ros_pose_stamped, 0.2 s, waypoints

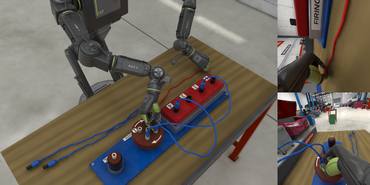R 704 -224 133, 69 -10 -71, -12 -99 1, 0, tips 15 40 123, 15 63 125, 7 45 62, -10 43 56, -22 41 51. L 555 335 13, 11 69 -71, -99 16 0, 3, tips 14 -34 124, 16 -60 125, 7 -45 63, -10 -43 56, -22 -42 51. Base. Camera 1078 -662 1004, -49 44 -76, 67 74 0
right_pose: {position: {x: 0.7041, y: -0.2242, z: 0.1334}, orientation: {x: 0.924, y: -0.054, z: 0.377, w: 0.030}}
right_gripper: {position: 0.0000}
right_thumb: {thumb_x: 0.0152, thumb_y: 0.0399, thumb_z: 0.1225}
right_index: {index_x: 0.0152, index_y: 0.0630, index_z: 0.1249}
right_middle: {middle_x: 0.0065, middle_y: 0.0448, middle_z: 0.0624}
right_ring: {ring_x: -0.0099, ring_y: 0.0432, ring_z: 0.0557}
right_little: {little_x: -0.0216, little_y: 0.0415, little_z: 0.0513}
left_pose: {position: {x: 0.5553, y: 0.3349, z: 0.0133}, orientation: {x: -0.598, y: 0.706, z: 0.247, w: 0.289}}
left_gripper: {position: 0.0035}
left_thumb: {thumb_x: 0.0143, thumb_y: -0.0341, thumb_z: 0.1240}
left_index: {index_x: 0.0156, index_y: -0.0598, index_z: 0.1252}
left_middle: {middle_x: 0.0068, middle_y: -0.0453, middle_z: 0.0629}
left_ring: {ring_x: -0.0102, ring_y: -0.0432, ring_z: 0.0558}
left_little: {little_x: -0.0220, little_y: -0.0419, little_z: 0.0507}
base: {forward: 0.0000, left: 0.0000, turn_left: 0.000}

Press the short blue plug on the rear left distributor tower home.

right_pose: {position: {x: 0.7042, y: -0.2262, z: 0.1332}, orientation: {x: 0.924, y: -0.055, z: 0.377, w: 0.030}}
right_gripper: {position: 0.0005}
right_thumb: {thumb_x: 0.0157, thumb_y: 0.0448, thumb_z: 0.1206}
right_index: {index_x: 0.0162, index_y: 0.0569, index_z: 0.1229}
right_middle: {middle_x: 0.0065, middle_y: 0.0448, middle_z: 0.0625}
right_ring: {ring_x: -0.0100, ring_y: 0.0435, ring_z: 0.0554}
right_little: {little_x: -0.0212, little_y: 0.0414, little_z: 0.0513}
left_pose: {position: {x: 0.5553, y: 0.3349, z: 0.0130}, orientation: {x: -0.598, y: 0.706, z: 0.246, w: 0.289}}
left_gripper: {position: 0.0000}
left_thumb: {thumb_x: 0.0153, thumb_y: -0.0422, thumb_z: 0.1220}
left_index: {index_x: 0.0167, index_y: -0.0513, index_z: 0.1229}
left_middle: {middle_x: 0.0068, middle_y: -0.0454, middle_z: 0.0628}
left_ring: {ring_x: -0.0102, ring_y: -0.0437, ring_z: 0.0552}
left_little: {little_x: -0.0215, little_y: -0.0415, little_z: 0.0511}
base: {forward: -0.0001, left: -0.0001, turn_left: 0.000}
